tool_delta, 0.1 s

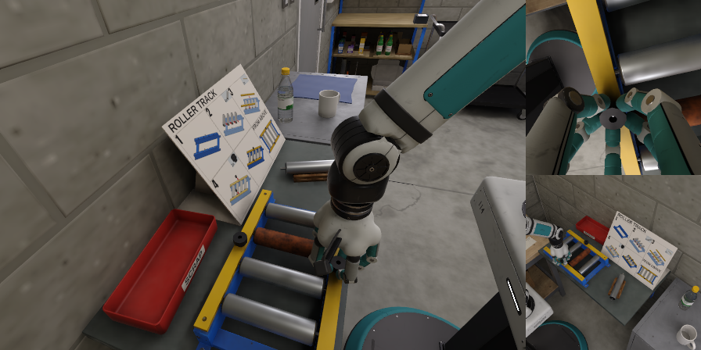R 118 447 282, 0 100 -1, -5 1 100, 23, tips 0 -20 147, 18 -5 146, 12 15 146, -12 16 146, -19 -6 147. Base. Camera 527, -3 63 77, 100 5 0

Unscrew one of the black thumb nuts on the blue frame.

R500501500499500447485t500520489i476507484m485480484r517479483l528509482 B500500500
